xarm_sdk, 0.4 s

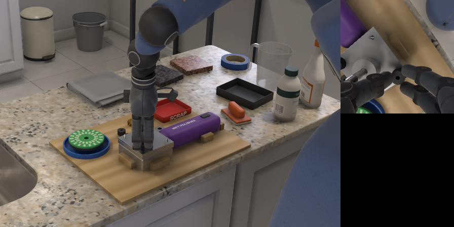R 622 60 1017, 10 -10 -99, -74 65 -14, 11, tips 0 -18 177, 15 16 179, -15 16 178. Base. Camera -369 880 1784, 65 -60 -47, -66 -75 4
arm.set_servo_cartesian([621.8, 60.2, 1016.8, -172.1, -0.6, -131.5])
arm.set_gripper_position(61)
arm.move_thumb(0.0, -17.6, 176.6)
arm.move_index(15.2, 15.9, 178.6)
arm.move_middle(-15.2, 15.6, 178.2)
base.move(0.0, 0.0, 0.0)

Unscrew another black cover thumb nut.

arm.set_servo_cartesian([622.0, 63.2, 1023.1, -173.9, -4.5, -99.2])
arm.set_gripper_position(55)
arm.move_thumb(0.0, -16.9, 177.2)
arm.move_index(15.2, 16.1, 178.7)
arm.move_middle(-15.2, 16.1, 178.5)
